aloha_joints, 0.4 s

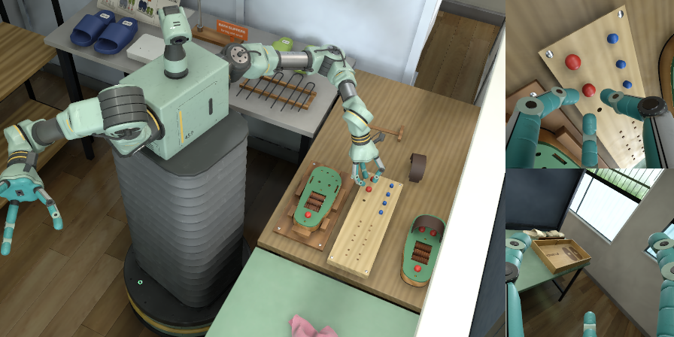R joints 145 15 63 137 69 135 94, 206 -621 1342, 77 -63 -7, -64 -77 -1, 142, tips 0 -82 147, 71 41 147, -71 41 147. L joints 59 64 -65 110 -143 87 38, 519 363 888, 38 -2 -93, 88 33 35, 30, tips 0 23 147, 20 -11 146, -19 -12 146. Torso joints 374. Base. Camera 964 -829 2268, -41 52 -75, 76 65 4
[1.021, 1.124, -1.142, 1.915, -2.504, 1.518, 0.665, 0.21, 0.000, 0.023, 0.147, 0.020, -0.011, 0.146, -0.019, -0.012, 0.146, 2.532, 0.260, 1.107, 2.393, 1.212, 2.362, 1.648, 1.00, 0.000, -0.082, 0.147, 0.071, 0.041, 0.147, -0.071, 0.041, 0.147, 0.374, 0.000, 0.000, 0.000]

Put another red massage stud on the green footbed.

[1.127, 1.022, -1.214, 1.729, -2.428, 1.689, 0.494, 0.21, 0.000, 0.023, 0.147, 0.019, -0.011, 0.146, -0.019, -0.011, 0.146, 2.529, 0.260, 1.108, 2.393, 1.214, 2.363, 1.650, 1.00, 0.000, -0.082, 0.147, 0.071, 0.041, 0.147, -0.071, 0.041, 0.147, 0.374, 0.000, 0.000, 0.000]
